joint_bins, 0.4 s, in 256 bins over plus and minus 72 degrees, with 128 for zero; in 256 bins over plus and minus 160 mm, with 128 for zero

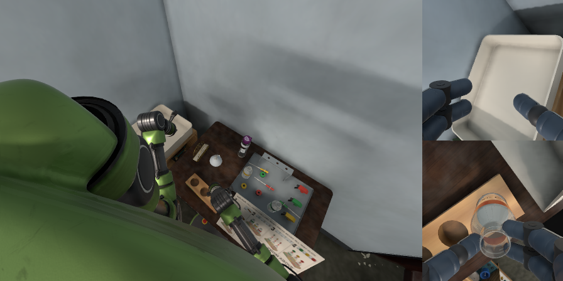R joints -64 -12 101 -13 -54 -159, 253 100 155, -3 -2 -100, -67 -74 4, 18, tips 0 -18 144, 12 18 146, -12 17 146. L joints 40 -10 137 18 -106 46, 399 482 411, 46 63 -63, 14 -75 -65, 40, tips 0 29 145, 12 -28 146, -12 -27 147. Torso joints 803. Base. Camera 91 35 1043, 45 26 -86, 50 -87 0

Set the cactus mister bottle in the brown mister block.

128 129 124 127 132 129 7 128 128 128 128 128 128 128 128 128 128 128 128 128 128 128 80 128 128 128 128 128 128 128 128 128 128 128 128 128
